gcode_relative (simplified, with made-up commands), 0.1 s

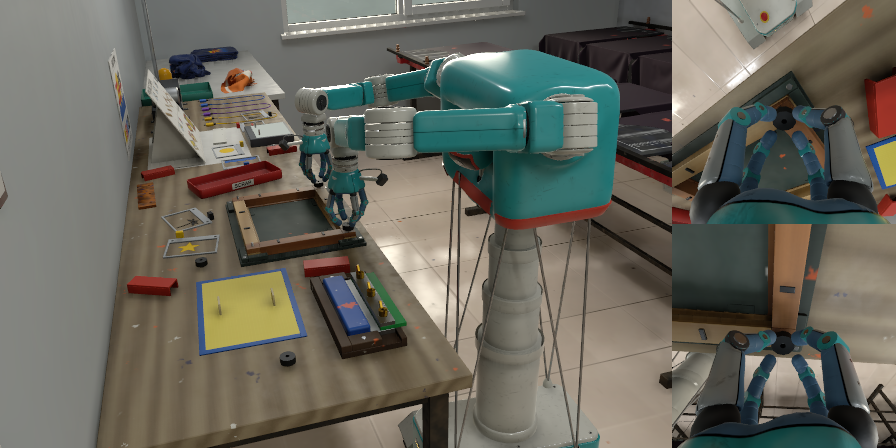R 420 -379 63, 0 0 -100, -59 -81 0, 30, tips 0 -21 123, 20 0 123, 0 22 124, -22 0 124. L 394 -70 61, 1 0 -100, -25 97 0, 29, tips 0 22 123, 20 0 123, 0 -21 123, -22 0 123. Base. Camera 631 1285 672, -14 -90 -41, -98 18 -6

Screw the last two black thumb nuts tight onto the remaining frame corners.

T1 G91 G1 X0.1 Y0.7 Z13.0 A0.0 B0.0 C5.3 S50.8
T2 G91 G1 X0.6 Y2.2 Z15.8 A0.0 B0.0 C7.5 S49.7
